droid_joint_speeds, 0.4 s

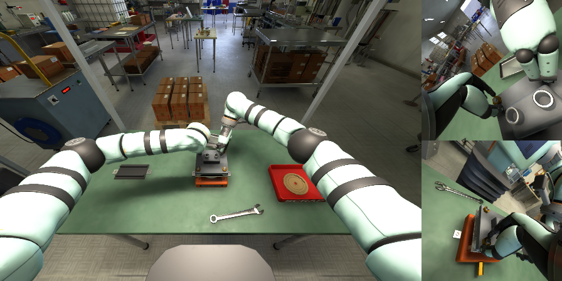R joints 79 21 -63 45 152 -123 -68, 506 -55 121, 0 1 -100, -86 51 1, 11, tips 13 22 104, 13 56 105, 5 36 62. L joints 71 34 -70 102 72 -109 127, 508 50 121, -1 -1 -100, -98 -19 1, 12, tips 13 -22 104, 13 -57 105, 5 -36 62. Torso joints 288. Base. Head 0 42. Camera 121 0 597, 68 0 -73, 0 -100 0

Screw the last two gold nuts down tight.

[0.10, -0.20, -0.03, -0.35, 0.16, -0.42, -0.22, 0.86, 0.000, 0.000, 0.000, 0.000, 0.000, 0.000, 0.000, 0.000, 0.000, 0.05, -0.12, -0.03, -0.12, 0.24, -0.39, 0.60, 0.85, 0.000, 0.000, 0.000, 0.000, 0.000, 0.000, 0.000, 0.000, 0.000, 0.000, 0.000, 0.000, 0.000, 0.00, 0.00]
